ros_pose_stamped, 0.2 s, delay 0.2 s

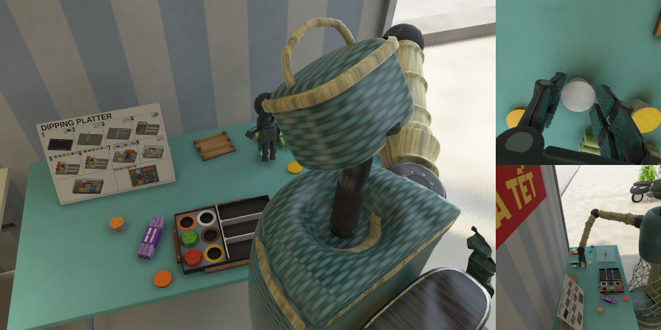R 717 -368 843, 0 -1 -100, 92 -39 0, 47. Base. Camera -192 350 2039, 55 -38 -74, -60 -80 -3
pose: {position: {x: 0.7171, y: -0.3679, z: 0.8432}, orientation: {x: 0.834, y: 0.551, z: -0.003, w: 0.002}}
gripper: {position: 0.0469}
base: {forward: 0.0000, left: 0.0000, turn_left: 0.000}

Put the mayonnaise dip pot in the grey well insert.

pose: {position: {x: 0.7135, y: -0.3567, z: 0.9004}, orientation: {x: 0.834, y: 0.551, z: -0.002, w: 0.002}}
gripper: {position: 0.0438}
base: {forward: 0.0001, left: 0.0000, turn_left: 0.000}
